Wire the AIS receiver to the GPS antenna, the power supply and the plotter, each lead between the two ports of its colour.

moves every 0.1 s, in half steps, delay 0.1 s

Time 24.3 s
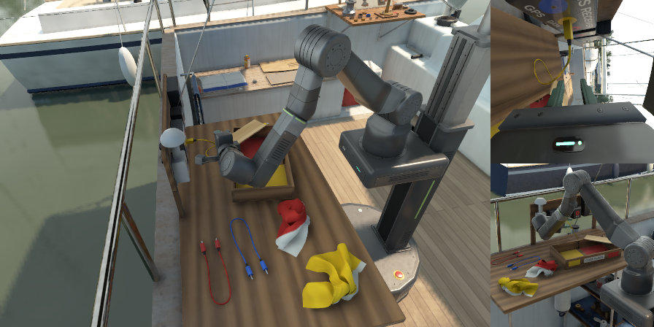C541 R474651460479528593500404529032e545569430

R563500558474554507500
R560500557476554510500
R555500555477552512500
R552502554478552514500
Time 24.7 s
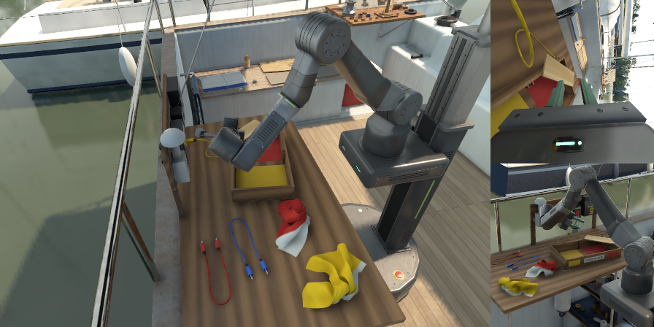C541 R487652471513546588520412543032e546563439

R549504551480552517500
R545506549483552520500
R542506546486552521500
R537508546487552522500
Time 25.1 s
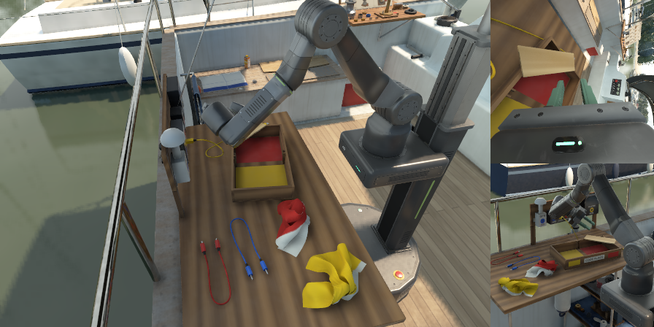C541 R497653482537561570548423542032e546559450

R533510546489550523500
R530512545492550524500
R525514545495550525500
R523514545498550526500
